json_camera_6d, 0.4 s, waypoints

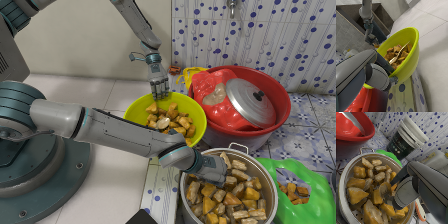R 130 197 749, 9 67 73, 99 -14 1, 9, tips 14 23 122, 16 60 122, 7 35 85, -8 31 77, -18 32 69. L -49 -64 1032, 9 85 52, -19 -50 84, 0, tips 15 -40 122, 21 -54 121, 4 -53 123, -12 -56 119, -27 -67 107. Camera 920, -1 -69 -73
{"right": {"position": [0.130, 0.197, 0.749], "rotation": [-0.107, -0.727, 0.679, 0.990, -0.139, 0.008], "gripper": 0.009, "thumb": [0.014, 0.023, 0.122], "index": [0.016, 0.060, 0.122], "middle": [0.007, 0.035, 0.085], "ring": [-0.008, 0.031, 0.077], "little": [-0.018, 0.032, 0.069]}, "left": {"position": [-0.049, -0.064, 1.032], "rotation": [-0.978, 0.175, -0.114, -0.188, -0.502, 0.844], "gripper": 0.000, "thumb": [0.015, -0.040, 0.122], "index": [0.021, -0.054, 0.121], "middle": [0.004, -0.053, 0.123], "ring": [-0.012, -0.056, 0.119], "little": [-0.027, -0.067, 0.107]}}

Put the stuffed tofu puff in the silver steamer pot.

{"right": {"position": [0.137, 0.210, 0.753], "rotation": [-0.100, -0.722, 0.685, 0.990, -0.138, -0.001], "gripper": 0.000, "thumb": [0.015, 0.027, 0.121], "index": [0.016, 0.058, 0.122], "middle": [0.007, 0.035, 0.084], "ring": [-0.009, 0.031, 0.076], "little": [-0.017, 0.032, 0.069]}, "left": {"position": [-0.050, -0.064, 1.032], "rotation": [-0.978, 0.175, -0.115, -0.189, -0.503, 0.843], "gripper": 0.000, "thumb": [0.016, -0.051, 0.118], "index": [0.021, -0.049, 0.119], "middle": [0.004, -0.046, 0.120], "ring": [-0.013, -0.054, 0.119], "little": [-0.027, -0.067, 0.107]}}
